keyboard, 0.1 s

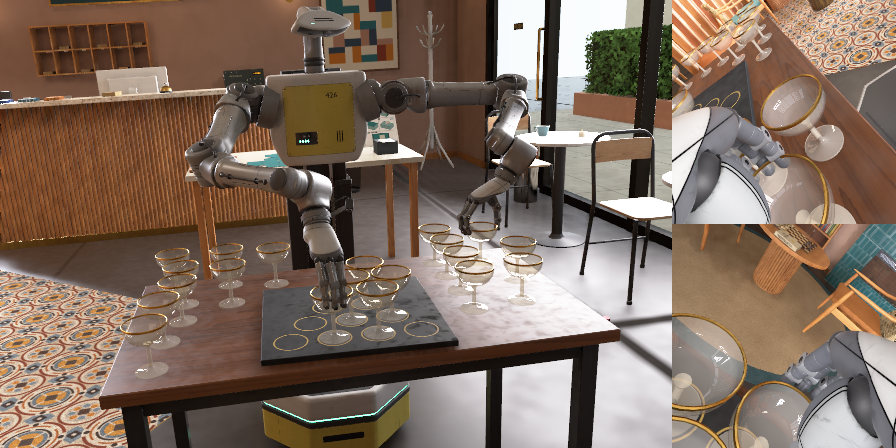R -34 487 1185, 0 100 0, 21 0 -98, 103, tips 9 -9 133, 25 110 136, 7 111 135, -12 111 131. L 389 499 1637, 0 100 -1, 98 0 20, 80, tips 11 -5 134, 25 -100 136, 6 -102 135, -12 -99 131. Base. Camera 609, -2 27 96, 100 6 0

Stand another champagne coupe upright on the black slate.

R> a1 r10 w1 L> r14 x15 thumb -1 3 0 index 0 -2 -1 middle 0 -1 0
